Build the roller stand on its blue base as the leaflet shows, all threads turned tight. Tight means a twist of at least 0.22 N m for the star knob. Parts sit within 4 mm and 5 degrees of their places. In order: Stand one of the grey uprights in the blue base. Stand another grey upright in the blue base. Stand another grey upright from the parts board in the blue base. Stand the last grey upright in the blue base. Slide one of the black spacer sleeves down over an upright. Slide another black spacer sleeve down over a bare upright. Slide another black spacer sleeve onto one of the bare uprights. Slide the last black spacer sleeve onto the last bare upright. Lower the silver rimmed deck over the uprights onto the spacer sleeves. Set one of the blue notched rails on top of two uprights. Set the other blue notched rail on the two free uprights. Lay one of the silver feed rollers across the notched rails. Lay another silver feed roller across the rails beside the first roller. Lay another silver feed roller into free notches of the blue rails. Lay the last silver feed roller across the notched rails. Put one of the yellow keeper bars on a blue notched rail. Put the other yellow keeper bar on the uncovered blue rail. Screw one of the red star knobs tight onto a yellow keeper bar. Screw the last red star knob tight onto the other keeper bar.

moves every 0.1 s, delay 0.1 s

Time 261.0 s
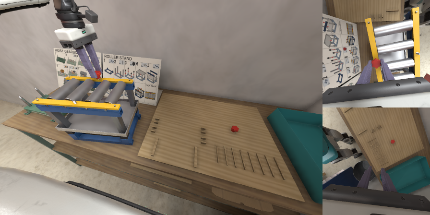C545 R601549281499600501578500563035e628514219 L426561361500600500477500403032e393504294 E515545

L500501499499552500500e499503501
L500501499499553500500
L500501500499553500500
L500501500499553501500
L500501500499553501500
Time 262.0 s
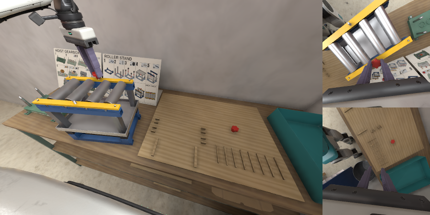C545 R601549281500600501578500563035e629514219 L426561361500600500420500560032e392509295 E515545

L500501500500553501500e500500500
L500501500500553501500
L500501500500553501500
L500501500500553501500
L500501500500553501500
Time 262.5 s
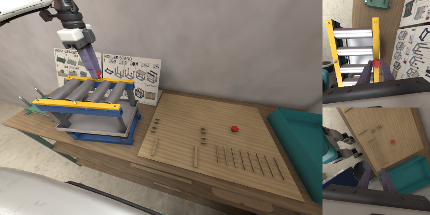C545 R601550281500600501578500563035e629514219 L426561361500600500507500600032e392510296 E515545

L500501500500553501500e500501500
L500501500501553501500
L500501500501553501500
L500501500500553501500
L500501500500552501500
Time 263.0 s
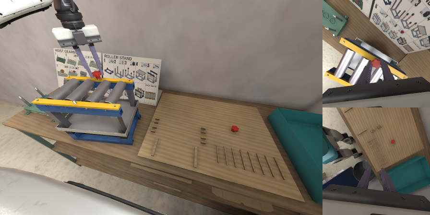C545 R601549281499600501578500562035e629514219 L426561360500600501588500548032e391512296 E515545

L500501500500549501500e499500499
L500501500501531500500
L500501500501511500500
hold
hold
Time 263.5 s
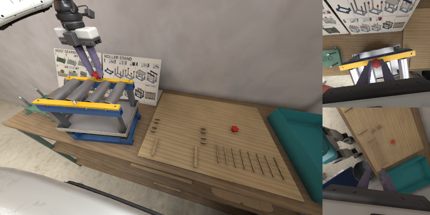C545 R601550281500600501578500563035e628514219 L426561361500600501598500483032e391513296 E515545

L500500500500500500500
hold
hold
hold
L500500500500500500500
hold
hold
hold
L500500500500500500511
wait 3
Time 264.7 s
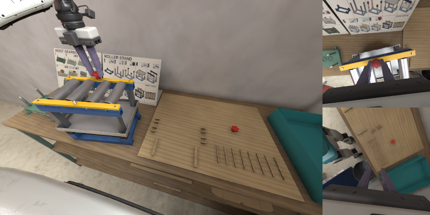C545 R601550281500600501578500562035e629514219 L426561361500600500598500482032e391513297 E515545

hold
hold
hold
L500500500501485500500
L500501500501464500500
L500501500500451500500
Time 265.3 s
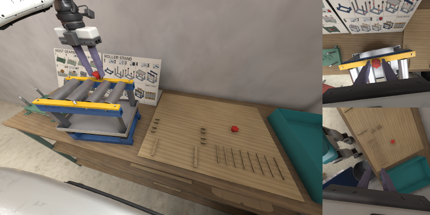C545 R601550281500600501578500563035e629514219 L426561360500600501600500491043e391513296 E515545

L500500500500447500500
L500500500500447500500e501495499
L500500500500447500500
L500500500500447499500
L500500500500446499500
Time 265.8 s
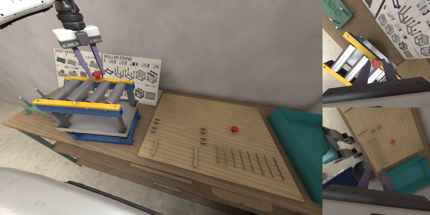C545 R601550281500600501578500563035e629514219 L426561361499600500564500577043e391512296 E515545

L500500500500446500500e501496498
L500500500500447500500
L500500500500447500500
L500500500500447500500
L500500500501447500500e500495498
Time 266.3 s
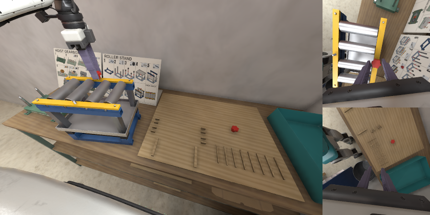C545 R601550281499600501578500562035e628514219 L426561361500600500469500595043e392510296 E515545

L500500500501447500500
L501499500500447499500
L501500500500447499500
L500500500500447500500e500495497
L499500500500447500500
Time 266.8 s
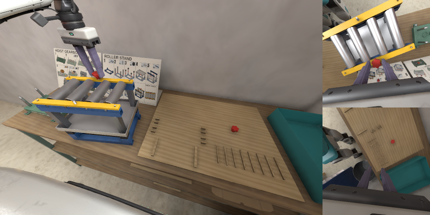C545 R601550281500600501578500563035e629514219 L426561361500600500403500525043e392509295 E515545

L500500500500447500500
L500500500500446500500
L500500500500446500500e501494497
L500500500500447500500
L500500500500447500500
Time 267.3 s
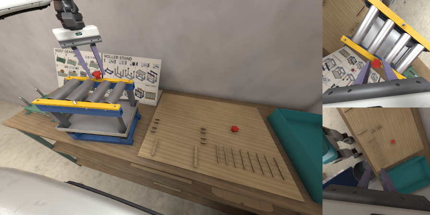C545 R601550281500600501578500563035e629514219 L426561360500600500428500431043e392506294 E515545

L500500500500447500500
L500500500500447500500
L500500500500447500500e502493497
L500500500500461500500
L500500500500482500500
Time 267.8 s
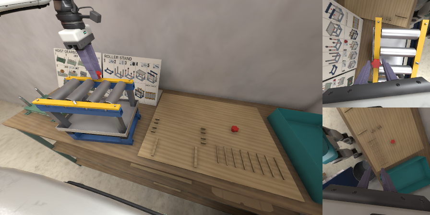C545 R601550281500600501578500562035e629514219 L426561360500600501519501402043e393504293 E515545

L500500500
L500500500500500500460
L500500500500501500460
L500500500500501500460
hold
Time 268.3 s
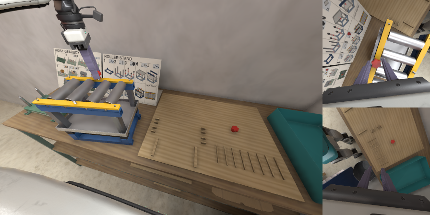C545 R601550281500600501578500563035e629514219 L426561361500600501534501406043e393503293 E515545

hold
L500500500500500500490
L500500500500500500490
L500500500500514500490
L500500500500536500500
L500500500500549500500
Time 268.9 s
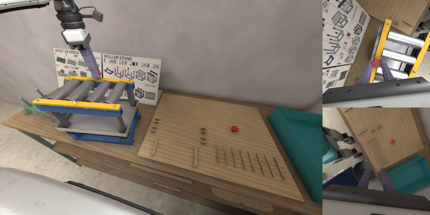C545 R601550281500600501578500563035e629514219 L426561361500600501526501404032e393503293 E515545

L500500500500553500500
L500500500500554500500
L500500500500554500500e499502500
L500500500500554500500
L500500500500554500500
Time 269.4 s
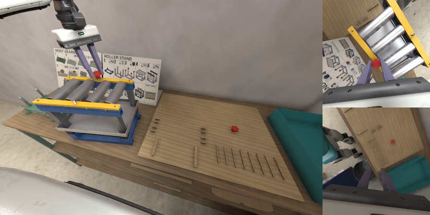C545 R601550281500600501578500562035e629514219 L426561361500600500427501431032e392506294 E515545

L500500500500554500500
L500500500500553501500
L500500500500553500500e500501501
L500500500500554501500
L500500500500554501500
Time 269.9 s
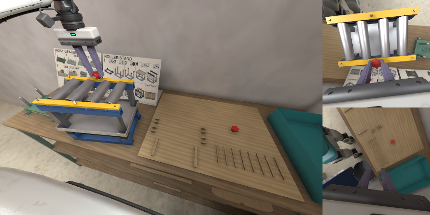C545 R601550281500600501578500563035e629514219 L426561360501600500401501515032e392508295 E515545

L500500500500554501500
L500500500500554501500
L500500500500554501500e500501500
L500500500501554501500
L500500500501554501500
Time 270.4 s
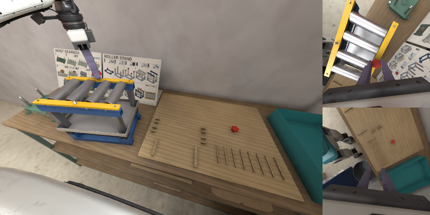C545 R601550281500600501578500562035e629514219 L426562360500600500461500592032e392510296 E515545

L500500500500554501500
L500500500500554501500e500501500
L500500500501554500500
L500500500501554500500
L500500500500554501500
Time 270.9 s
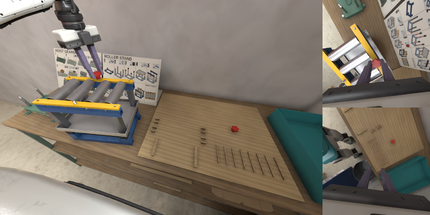C545 R601550281499600501578500562035e629514219 L426561360500600500558500581032e391512296 E515545

L500500500500553500500
L500500500501553500500e499500500
L500500500501554500500
L500500500500540500500
L500500500500518500500
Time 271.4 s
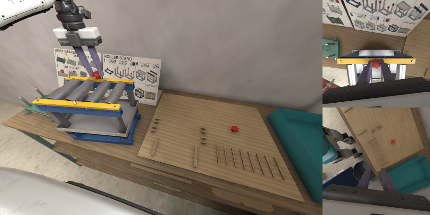C545 R601550281499600501578500562035e628514219 L426561361500600501600500494032e391513297 E515545

hold
hold
L500500500501500500511
hold
hold
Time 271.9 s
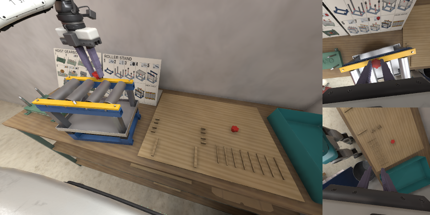C545 R601550281500600501578500563035e629514219 L426561361500600501597501478032e391513297 E515545

hold
hold
hold
L500500500500495500500
L500500500500475500500
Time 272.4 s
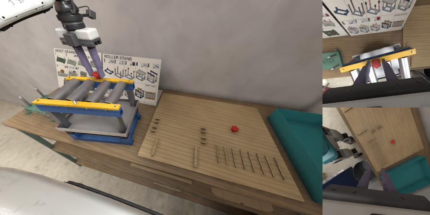C545 R601550281500600501578500563035e629514219 L426562361500600501598501478043e391513297 E515545

L500500500500456500500
L500500500500448500500e501495499
L500500500500447500500
L500499500501447499500
L500500500501447499500
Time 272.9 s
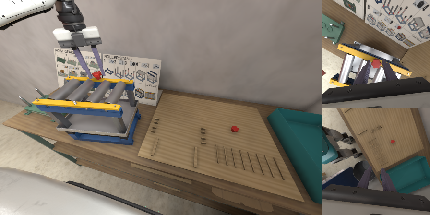C545 R601550281500600501578500563035e629514219 L426562361499600501586501551043e391512296 E515545

L500500500500447500500e501496498
L500500500500447500500
L500500500500447500500
L500500500500447499500
L500500500500447499500e500496498
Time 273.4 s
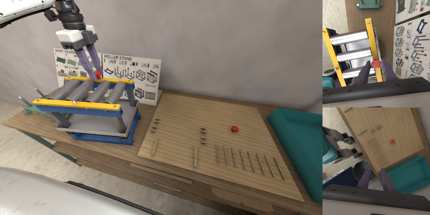C545 R601550281499600501578500562035e628514219 L426561361499600500504500600043e391511296 E515545

L500500500501446500500
L501500500501446500500
L500500500500447500500
L500500500500447500500e502495499
L500500500500447500500
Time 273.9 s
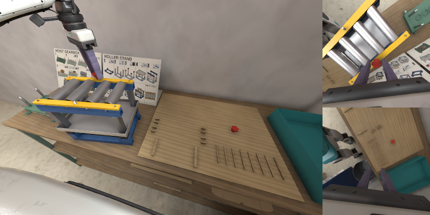C545 R601550281500600501578500563035e629514219 L426562361500600500417500556043e392510296 E515545

L500499500500447500500
L500500500501447500500
L500500500501447500500e500495497
L500500500500447499500
L500500500500447499500
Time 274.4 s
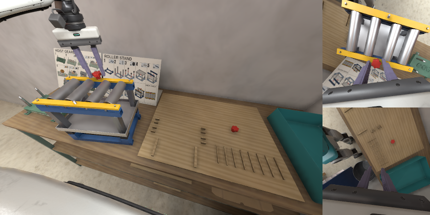C545 R601550281500600501578500562035e629514219 L426562360500600500408500460043e392507295 E515545

L500500500500447500500
L500500500500447500500e502493498
L500500500500446500500
L500500500500446500500
L500500500500452500500
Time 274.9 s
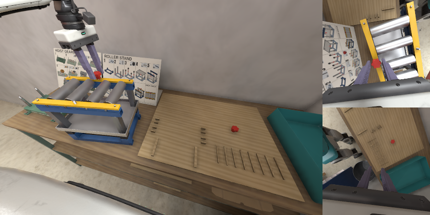C545 R601549281500600501578500563035e628514219 L426561361500600500485500401043e393505294 E515545

L500500500500472500500
L500500500500491500500
hold
L500500500500500500460
L500500500500500500460
L500500500500500500460
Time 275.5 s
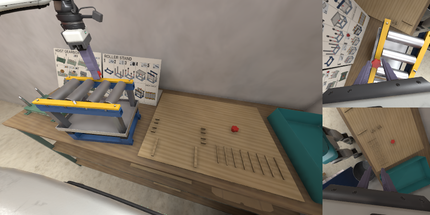C545 R601550281500600501578500563035e629514219 L426561361500600501530501405043e393504293 E515545

hold
L500500500500500500460
L500500500500500500490
L500500500500505500490
L500500500500525500490
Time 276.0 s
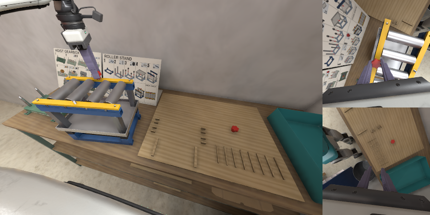C545 R601550281500600501578500562035e629514219 L426561361500600501529501404032e393504293 E515545

L500500500500544500500
L500500500500552500500e499502501
L500500500500553500500
L500500500500553501500
L500500500500553501500
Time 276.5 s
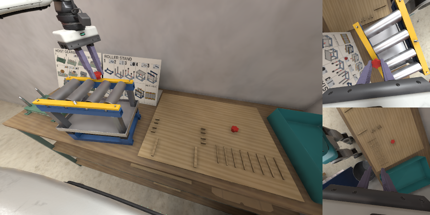C545 R601550281500600501578500563035e629514219 L426562361500600500448500415032e392506294 E515545

L500500500500554500500
L500500500500554501500e500502501
L500500500500553501500
L500500500500553501500
L500500500500553501500
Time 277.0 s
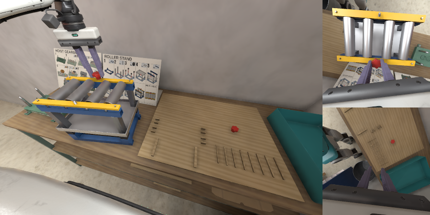C545 R601550281500600501578500563035e629514219 L426562360500600500400500499032e392508295 E515545

L500500500500554501500e501501501
L500500500500554501500
L500500500500553501500
L500500500500553501500
L500500500500554501500
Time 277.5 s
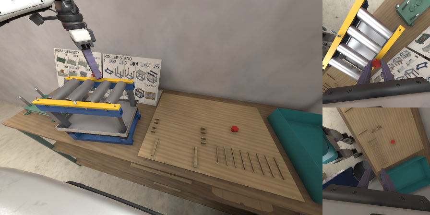C545 R601550281499600501578500562035e629514219 L426562360500600500445500584032e392510296 E515545

L500500500500554501500e500500500
L500500500500553501500
L500500500500553501500
L500500500501553501500
L500500500501553501500
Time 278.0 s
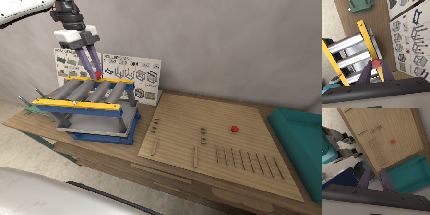C545 R601550281500600501578500563035e629514219 L426562360500600500542500591032e391511296 E515545

L500500500500554501500e500500500
L500500500500554501500
L500500500500553500500
L500500500501553500500
L500500500501548500500
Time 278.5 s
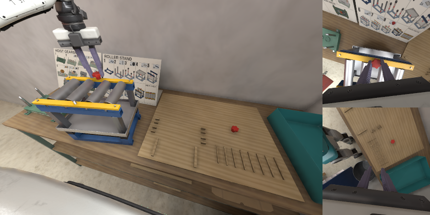C545 R601550281500600501578500563035e629514219 L426562361500600500599500513032e391513297 E515545

L500500500500529500500
L500500500500510500500
hold
hold
L500500500501500500511
hold
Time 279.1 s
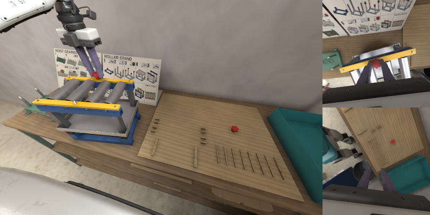C545 R601550281499600501578500562035e629514219 L426562361500600501597500477032e391514297 E515545

hold
hold
L500500500500495500500
L500500500500475500500e501495499
L500500500500456500500
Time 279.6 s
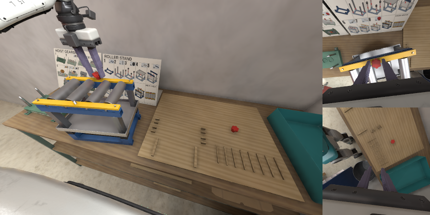C545 R601550281500600501578500562035e629514219 L426562361500600501599500485043e391514297 E515545

L500500500500448500500
L500500500500447500500
L500500500501447500500
L500500500501447500500e500496498
L500500500500447499500
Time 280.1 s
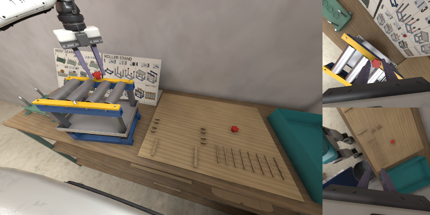C545 R601550281500600501578500563035e629514219 L426562360499600501568500573043e391513296 E515545

L500500500500447499500
L500500500500446500500e501496498
L500500500500446500500
L500499500501447500500
L500500500501447500500
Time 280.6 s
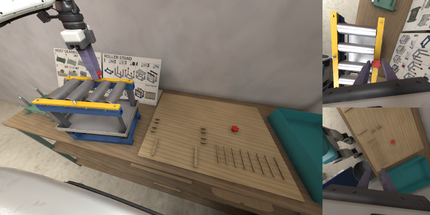C545 R601549281499600501578500562035e628514219 L426561360499600500474500597043e392510296 E515545

L500500500500447500500e500495497
L500500500500447499500
L500500500501447500500
L500500500500447500500
L500500500500447500500
